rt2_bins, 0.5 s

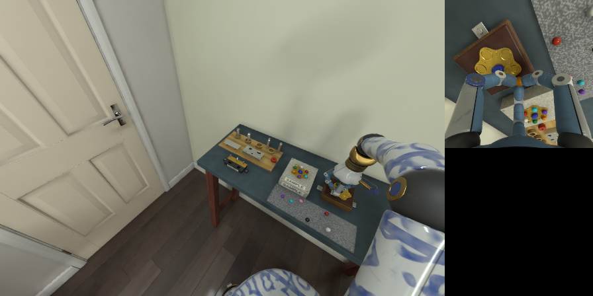R 583 52 60, -1 1 -100, -53 85 1, 9, tips 0 -12 132, 11 7 133, -11 6 133. Base. Camera 6 201 647, 58 44 -69, 61 -79 0

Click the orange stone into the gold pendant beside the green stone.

0 147 129 125 127 128 137 255 128 127 128 130 129 130 126 129 130 128 128 128
